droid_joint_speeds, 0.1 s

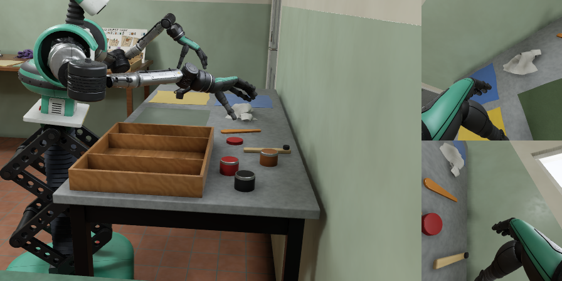R joints 82 78 -79 117 33 -29 16, 601 -275 992, 67 -23 -70, 61 71 35, 96, tips 15 -12 123, 21 106 124, 4 106 125, -13 107 122, -28 104 102. L joints 47 57 -12 117 56 -97 29, 508 312 1035, 0 0 -100, -100 0 0, 96, tips 15 12 123, 21 -106 124, 4 -106 125, -12 -107 122, -28 -104 102. Torso joints 226. Base. Camera 266 -1597 1325, 17 93 -32, 99 -17 3

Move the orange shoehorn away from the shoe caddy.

[0.01, 0.00, 0.01, -0.01, 0.10, -0.04, 0.00, 0.00, 0.000, 0.000, 0.000, 0.000, 0.000, 0.000, 0.000, 0.000, 0.000, 0.000, 0.000, 0.000, 0.000, 0.000, 0.000, 0.00, 0.00, 0.00, 0.00, 0.00, 0.00, 0.00, 0.00, 0.000, 0.000, 0.000, 0.000, 0.000, 0.000, 0.000, 0.000, 0.000, 0.000, 0.000, 0.000, 0.000, 0.000, 0.000, 0.000, 0.000, 0.000, 0.00]
